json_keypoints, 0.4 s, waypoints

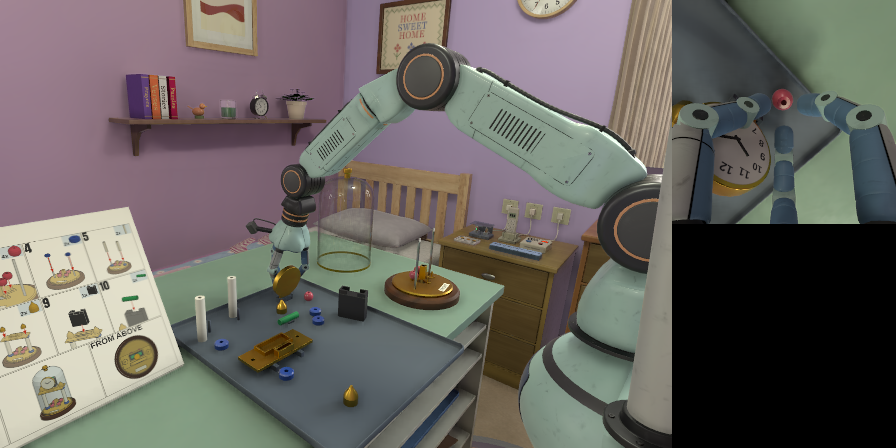R 656 97 900, 25 4 -97, 32 -95 4, 27, tips 0 -21 146, 18 11 146, -18 11 146. Base. Camera -68 681 1298, 66 -70 -27, -72 -69 3
{"arm": {"points": [626.9, 91.8, 1016.0, 648.9, 119.0, 898.8, 664.0, 74.9, 900.7], "thumb": [0.0, -21.4, 146.2], "index": [18.2, 10.7, 145.9], "middle": [-18.5, 10.7, 146.3]}, "base": [0.0, 0.0, 0.000]}

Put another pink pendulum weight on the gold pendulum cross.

{"arm": {"points": [632.3, 93.3, 990.8, 653.7, 119.7, 873.3, 668.8, 75.6, 875.5], "thumb": [0.0, -20.8, 146.2], "index": [18.3, 10.7, 145.9], "middle": [-18.2, 10.0, 146.3]}, "base": [-0.2, 0.2, 0.000]}
